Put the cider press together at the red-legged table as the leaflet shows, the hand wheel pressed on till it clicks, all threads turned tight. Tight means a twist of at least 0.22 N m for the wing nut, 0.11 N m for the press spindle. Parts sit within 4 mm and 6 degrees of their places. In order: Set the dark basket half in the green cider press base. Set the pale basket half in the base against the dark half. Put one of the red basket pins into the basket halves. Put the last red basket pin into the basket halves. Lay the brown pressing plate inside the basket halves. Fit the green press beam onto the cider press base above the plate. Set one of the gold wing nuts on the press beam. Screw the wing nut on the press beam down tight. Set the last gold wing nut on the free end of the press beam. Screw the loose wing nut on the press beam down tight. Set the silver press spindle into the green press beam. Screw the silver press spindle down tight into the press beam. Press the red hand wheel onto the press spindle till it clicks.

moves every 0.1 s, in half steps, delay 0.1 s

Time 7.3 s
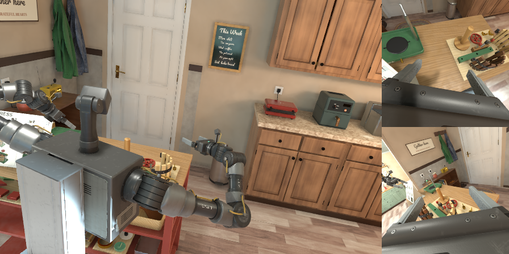C522 R521651573432507573573515567110e570685474 L359657585542573554577504436110e284605505

hold
R500496500 L500498500
R500490500e500490500 L500490500e500490500
R500480500e500480500 L500480500e500480500
R500470500e499468498 L500468500e500468500
R500460500e500460500 L499460498e500460500
R500450500e501452502 L500450500e502452499
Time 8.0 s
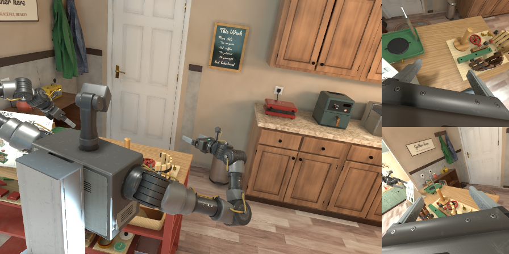C522 R521648573432507573573515567110e570681474 L359654585542573554576504436110e284602505

R499444498e502450503 L500444500e502450496
R499450498e501452502 L500448500e501454497
R502452499e500454500 L500452500e501454497
R500454500e500454500 L500454500e500454500
R500456500e500456500 L500456500e500456500
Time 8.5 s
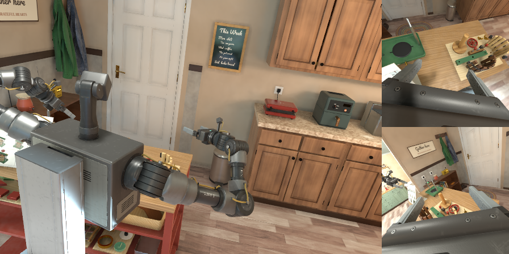C522 R521635573432507573573515567110e570669474 L359641585542573554577504436110e284590505

R500456500e500456500 L500456500e500456500
R500456500e500456500 L502456499e500456500
R500456500e500456500 L500458500e498456501
R500456500e500456500 L500456500e498456501
R500456500e500456500 L500456500e498456501
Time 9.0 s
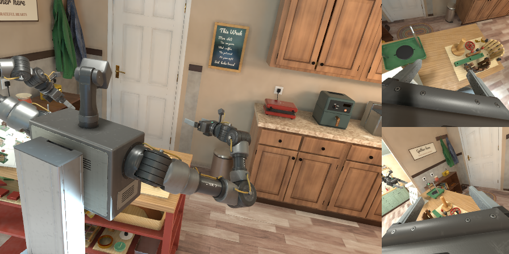C522 R521624573432507573573515567110e570658474 L359630585542573554577504436110e284579505

R500454500e500454500 L500452500e500454500
R500452500e500452500 L500452500e500452500
R500450500e500452500 L500452500e500452500
R500456500e499456498 L499456498e500454500
R500454500e500454500 L499454498e500454500
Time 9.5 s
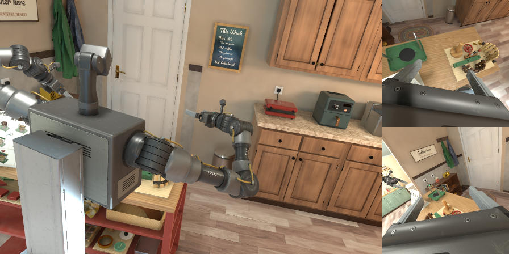C522 R521613573432507573573515567110e570647474 L359619586542573554577504436110e284568505

R500454500e499454498 L500454500e500454500
R500452500e500454500 L500452500e500454500
R500454500e500454500 L502454499e500454500
R500454500e500454500 L500454500e500454500
R501454497e499454498 L500454500e500454500
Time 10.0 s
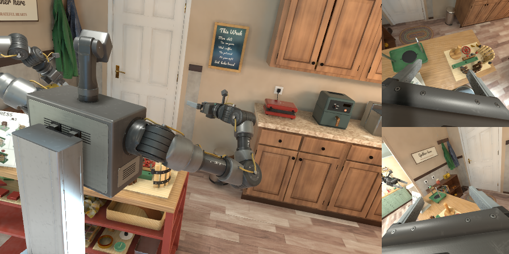C522 R521601573432507573573515567110e570636474 L359607585542573554577504436110e284556505

R501456497e499454498 L500454500e498454501
R500462500e500458496 L500460500e498456504
R500470500e498466497 L500470500e498464504
R500482500e499478498 L500482500e499478503
hold
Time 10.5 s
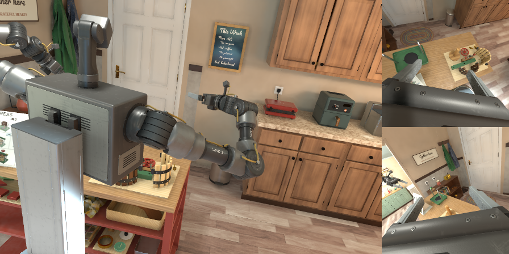C522 R521592573432507573573515567110e570625474 L359598585542573554577504436110e284546505

hold
hold
L491500501498496501500
L479504501495490503500
L465508500491484505500
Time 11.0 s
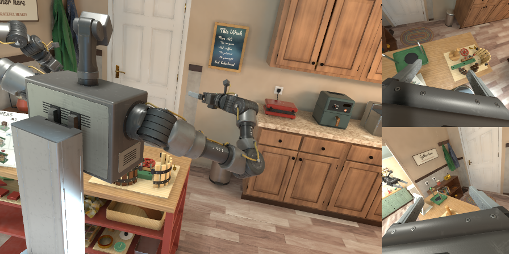C522 R521591573432507573573515567110e570624474 L359597585541573554577504436110e284545505

R500498500 L453510501490480506500
L442514501486474508500
L433516502485470509500
L428518502483468511500
L426518501483466511500
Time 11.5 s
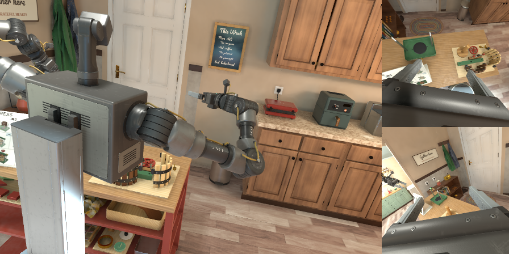C522 R521591573432507573573515567110e570624474 L347600586527580553587503451110e287539502

L426520501483466511500
L426518499483466511500
L429518499483468511500
L433516499486470511500
L443514500487474510500
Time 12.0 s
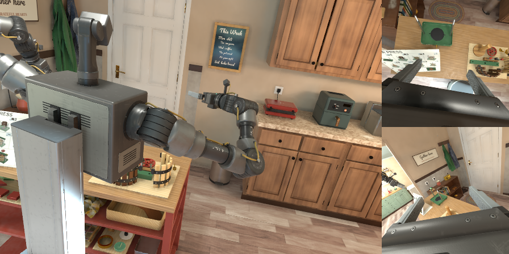C522 R521591573432507573573515567110e570624474 L329604586506589545597505476110e291532503

L452510499488478507500
L467508499491484505500
L476506499495488503500
L487504498
L494500499
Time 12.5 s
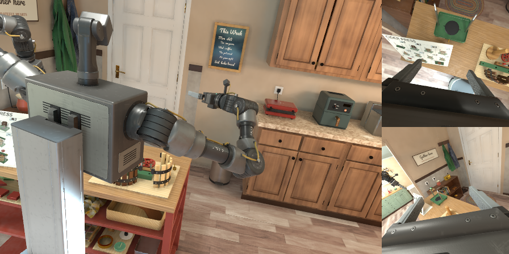C522 R521591573432507573573515567110e570624474 L318607586494593537599509493110e294529506

hold
hold
hold
B500500499
B500500494
B500500487
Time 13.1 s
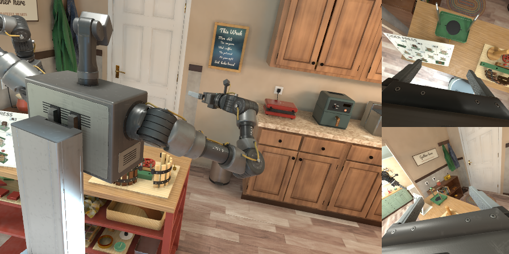C522 R521591573432507573573515567110e570624474 L318607586494593537599509494110e294529506

B500500480
B500500474
R503500498 L503498501 B500500467
B500500461
L503500501 B500500455
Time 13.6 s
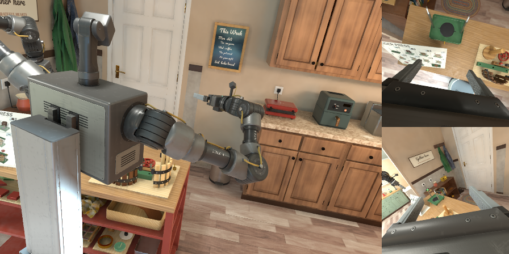C522 R529591565438507578578515561110e571624462 L328607593497593538599509486110e298529516

R502500499 B500500450
B500500443
B500500439
R501500497 L502498499 B500500435
R501500497 B500500431
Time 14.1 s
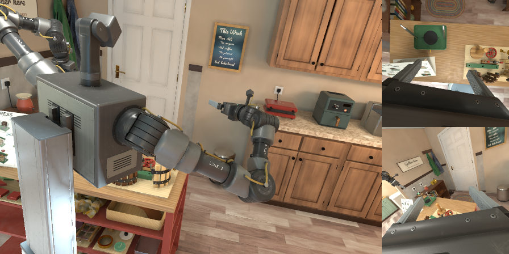C522 R548591542454507588588515545110e569624433 L356607609504593537594509467110e312529539

B500500426
L502500499 B500500423
B500500419
R501500497 B500500418
B500500416
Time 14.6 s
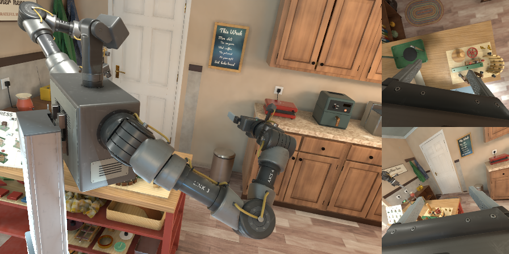C522 R566591504479507598597515520110e557624393 L400607621514593535582509443110e338529565

B500500414
B500500412
B500500413
B500500412
B500500412
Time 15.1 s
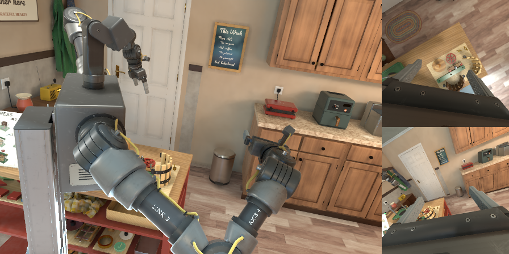C522 R574591456511507599598515488110e530624354 L452607619524593529560509420110e376529586

B500500414
B500500416
B500500418
B500500422
B500500424
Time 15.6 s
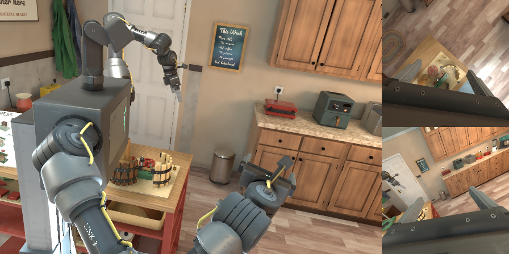C522 R566591409541507591590515459110e492624325 L500607601532593520532509406110e418529593

B500500427
B500500431
B500500436
B500500441
R501498502 L499500503 B500500446
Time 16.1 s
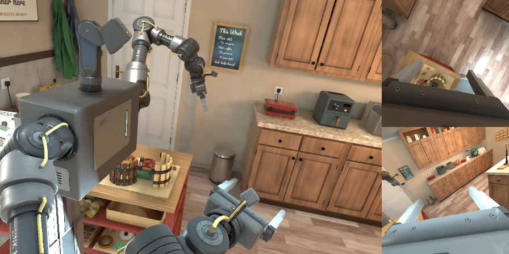C522 R548591373563507577576515437110e456624311 L535607576536593511507509401110e453529589

B500500452
L499500503 B500500458
B500500464
R499500503 B500500470
L498500501 B500500477
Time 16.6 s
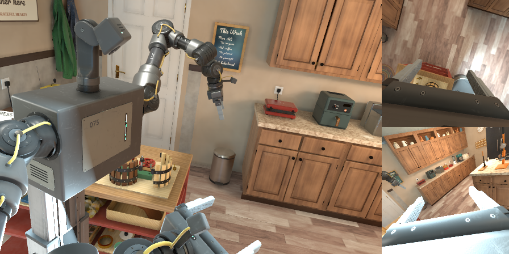C522 R532591352575507566564515425110e431624307 L553607555537593505490509401110e475529582

R501500502 B500500484
R502500503 L498500504 B500500490
hold
B503500502
B507500507
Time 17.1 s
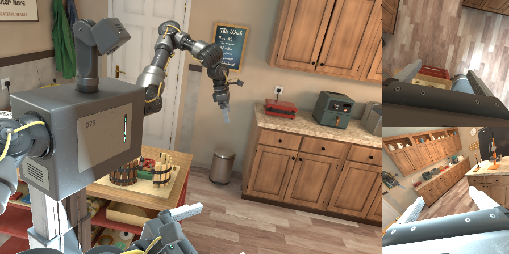C522 R527591347579507561560515421110e423624307 L558607548538593503484509402110e481529579

B511500511
R505502497 B515500514
B519500518
B523500522
R503500501 L501500502 B528501526
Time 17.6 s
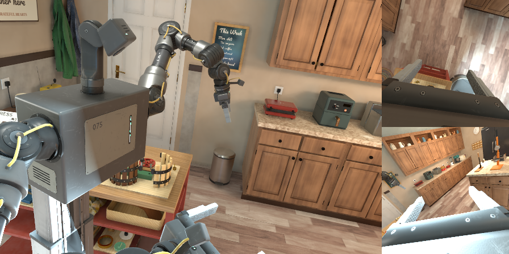C522 R536591348576507564563515424110e434624304 L560607550538593504488509401110e482529578

B532501529
B536501532
L504502500501500502500 B539501534
L502500499 B543501539
B547502542
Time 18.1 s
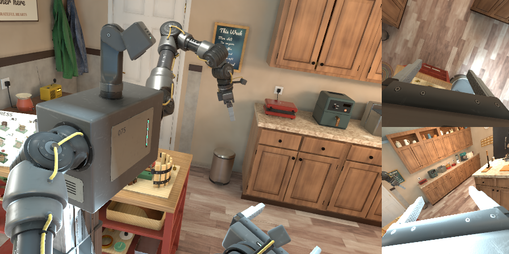C522 R563590354569507572571515431110e467624299 L564607557537593508499509400110e484529576

B550502546
B553502548
B556503549
R502500503 L501502502 B560503554
B562503555
